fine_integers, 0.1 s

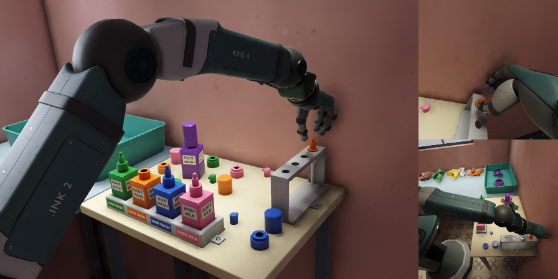R 796 -33 951, 21 20 -96, 92 -36 13, 30, tips 15 24 124, 24 70 125, 6 70 125. Base. Camera 7 -395 1269, 71 61 -35, 63 -78 -7
79630,-3284,95117,-25175,-17519,-4539,3034,1491,2440,12397,2425,6968,12547,599,6980,12500,0,0,0

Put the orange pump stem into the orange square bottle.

79605,-3315,95119,-25198,-17553,-4596,3026,1523,2364,12393,2412,7025,12498,599,6979,12496,12,1,-2
